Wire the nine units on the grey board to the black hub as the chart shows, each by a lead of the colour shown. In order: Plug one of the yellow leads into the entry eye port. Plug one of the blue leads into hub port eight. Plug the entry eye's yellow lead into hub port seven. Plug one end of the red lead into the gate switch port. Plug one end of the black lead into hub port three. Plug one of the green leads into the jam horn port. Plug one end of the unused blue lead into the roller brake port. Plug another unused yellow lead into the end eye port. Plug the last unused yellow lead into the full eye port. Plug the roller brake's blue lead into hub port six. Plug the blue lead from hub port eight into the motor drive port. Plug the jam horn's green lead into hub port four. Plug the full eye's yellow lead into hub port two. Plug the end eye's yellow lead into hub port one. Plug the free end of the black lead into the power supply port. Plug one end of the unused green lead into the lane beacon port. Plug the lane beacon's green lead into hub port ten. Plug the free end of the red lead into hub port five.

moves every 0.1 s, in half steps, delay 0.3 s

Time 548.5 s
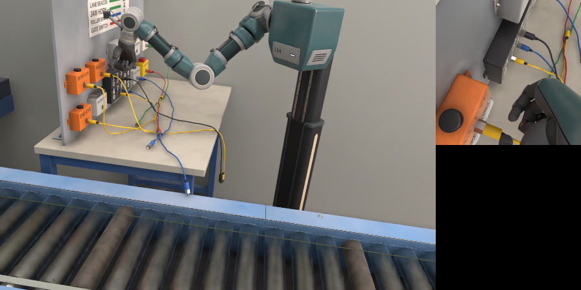C525 R409603614457582462512547588009t517530606i518564607m507544574r490540566l479539559e495602616

R546464505506484509500e527512468
R556470500512474514500e537530491
R562476492512468517500e545540507
R564482486512468517500e549542512
R564492479512468517500
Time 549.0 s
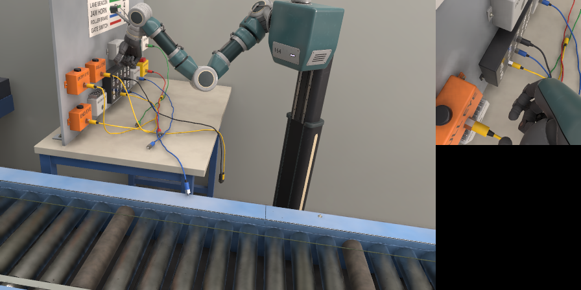C525 R417597615456581461499543590013t517527606i518566607m507544574r490540566l479539559e500604611

R563500473515466517500
R561510466513466515500
R556520460513466515500e561542526
R550528455513466515500e554542551
R544536453513466513500e550538560
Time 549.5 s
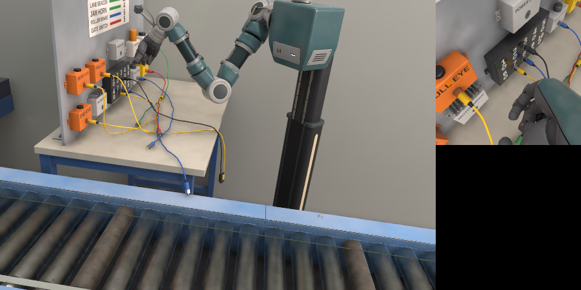C525 R433596609456579458467529590013t517527606i518566607m507544574r490540566l479539559e515616615

R539542449513466513500e554532551
R537548445512466511500e546526558
R535554441512464511500e524520584
R531560443511464508500e499510607
R528570446511462506500e498502599
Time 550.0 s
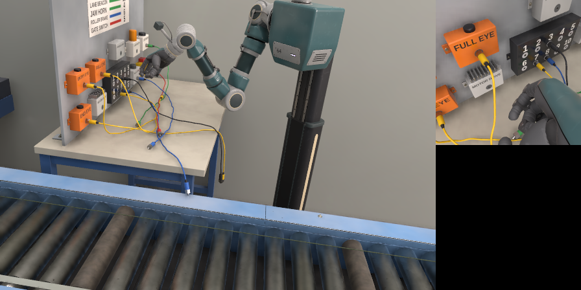C525 R443605596460579455438513578013t517527606i518566607m507544574r490540566l479539559e529625628

R529576449509462504500e513502575
R528584451506462505500e525504557
R525590454505462504500e534506541
R522596461506462502500e534502538
R517596468504464501500
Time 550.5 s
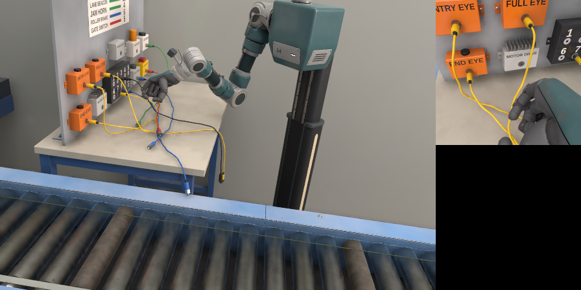C525 R451624582471582450416502554013t517527606i518566607m507544574r490540566l479539559e532627649

R511582478502474501500
R508562486
R505534494
R502510497
R500498500502500501500
